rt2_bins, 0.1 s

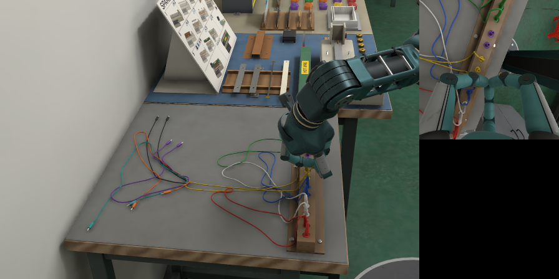R 364 125 66, -24 -33 -91, -97 14 20, 2, tips 0 -10 136, 7 4 135, -9 5 136. Base. Camera 411 978 677, 16 -83 -54, -99 -16 -6

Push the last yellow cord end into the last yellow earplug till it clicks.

0 128 127 128 128 128 128 255 128 128 128 128 128 128 128 128 128 128 128 128
